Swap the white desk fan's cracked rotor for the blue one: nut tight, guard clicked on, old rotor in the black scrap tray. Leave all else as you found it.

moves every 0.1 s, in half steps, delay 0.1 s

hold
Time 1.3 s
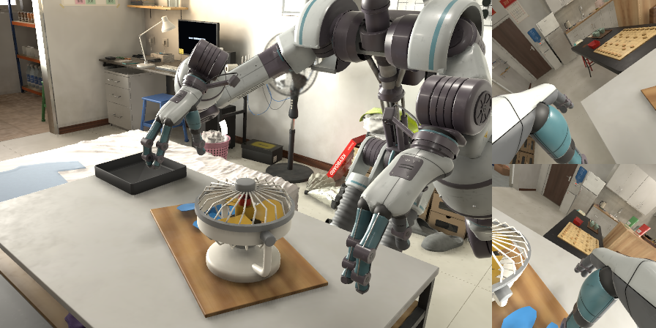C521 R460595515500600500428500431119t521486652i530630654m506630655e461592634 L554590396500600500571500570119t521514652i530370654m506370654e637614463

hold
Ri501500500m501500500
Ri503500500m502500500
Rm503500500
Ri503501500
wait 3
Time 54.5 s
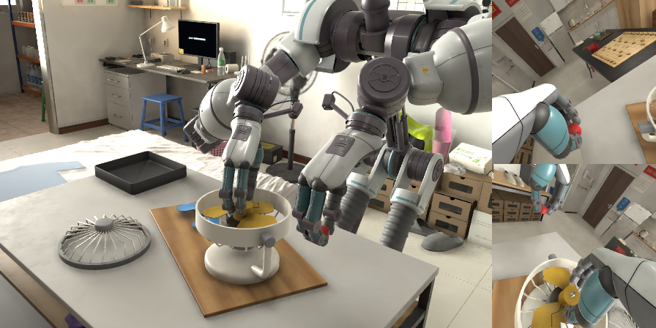C521 R501605471500600500462500407038t522531652i533589654m509589653e472602591 L534589414500600499566501575016t521461652i533425654m508425654e663506432

Rt499490501i501505501
Rt499492501
Rt499494500
Rt500501500i500498500m500498500
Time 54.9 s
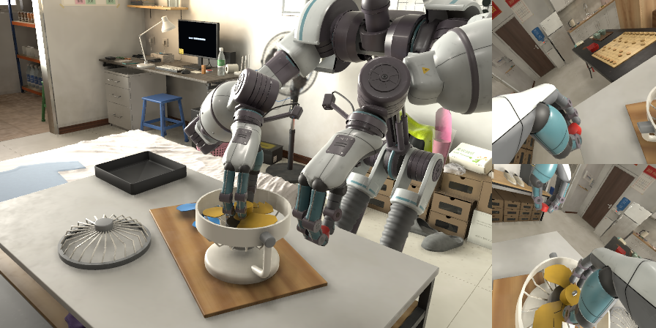C521 R501606471500600500462500407050t521522653i534593655m509593655e472602591 L534589414500600499566501575016t521461652i533425654m508425654e664506432

Rt500506500i500495500m500494500
hold
Rt500505500i500495500m500494500
Rt500505500i500495500m500494500
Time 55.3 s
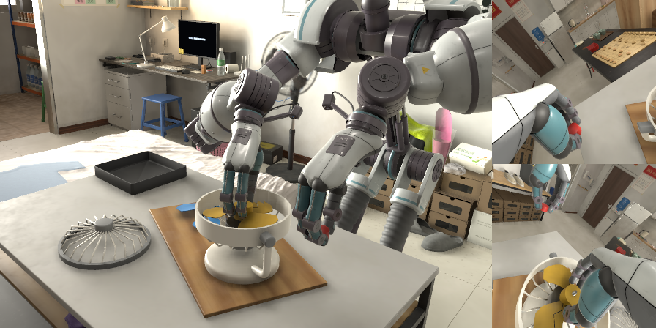C521 R501606471500600500462500407044t521525653i534589655m509589655e472602591 L534589414500600499566501575016t521461652i533425654m508425654e663506432

Ri500495500m500494500
Rt500505500i500495500m500494500
Rt500505500i499500500m500497500
Rt500506500m500499499
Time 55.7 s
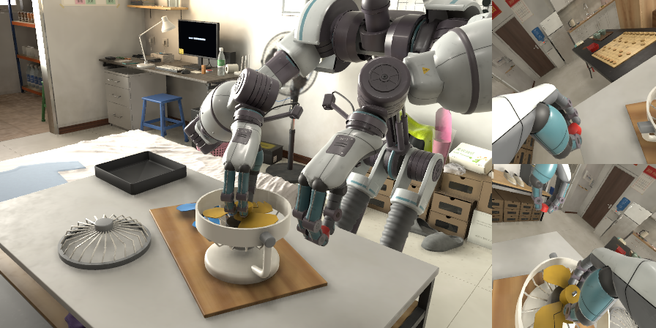C521 R501605471500600500462500407035t521528654i534584655m509584655e472602591 L534589414500600499566501575016t521461652i533425654m508425654e663506432

Rt501514497i499492498m499492497
Rt502527492i499484496m499485494
Rt504538486i498479493m499479491
Ri498480494m499480492
Rt504538487i497479494m499480492
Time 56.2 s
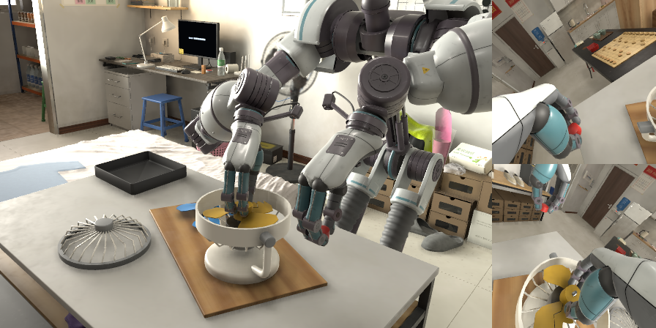C521 R501605471500600500462500407031t521531653i534583655m509582655e472602591 L534589414500600499566501575016t521461652i533425654m508425654e663506432

R500498500m498480492
R500476500
R500448500t503535488i497481494m498481492e487474482
R500428500t503529491i498484495m499485494e482464474 Le503506499
